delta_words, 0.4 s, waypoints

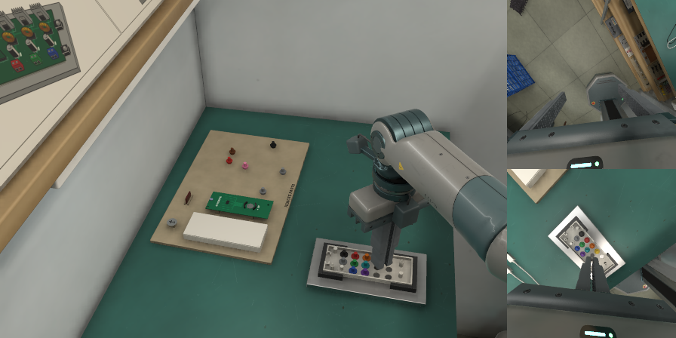R 184 730 604, 0 100 1, 90 0 44, 5. L 592 461 160, 0 100 0, -76 0 65, 128. Base. Camera 785, -3 65 76, 100 5 0

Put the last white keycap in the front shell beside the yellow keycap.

R left 1 down 3 away 1 close 5 L right 0 tipaway 0 B500500500
